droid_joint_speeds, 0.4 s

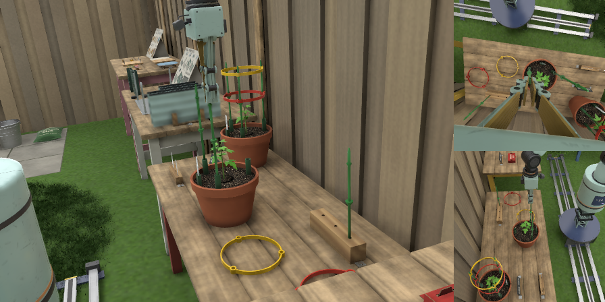R joints 69 29 114 0 37 21, 270 -629 451, 0 1 -100, 100 -1 0, 6. Torso joints 149. Base. Camera -845 -318 699, 90 -28 -35, -32 -94 -8

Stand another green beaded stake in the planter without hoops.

[0.00, 0.02, 0.00, 0.00, -0.01, 0.00, 0.88, 0.000, 0.000, 0.000, 0.000]
